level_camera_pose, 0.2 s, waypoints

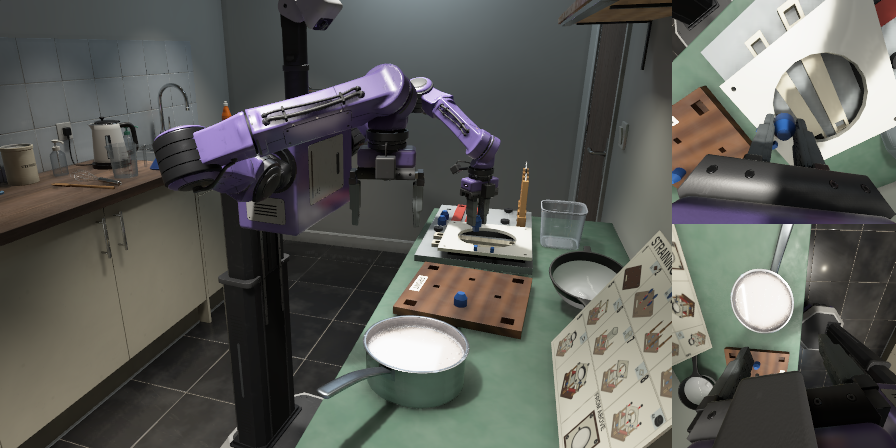R 82 274 829, 0 100 0, -99 0 14, 94. L 391 458 1348, 0 100 1, 90 0 43, 28. Base. Camera 578, -1 32 95, 100 2 0
R520569457500600500401500514094 L598614587500600501590500543028 B500500500

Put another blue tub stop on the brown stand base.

L596615569501600500597499526000
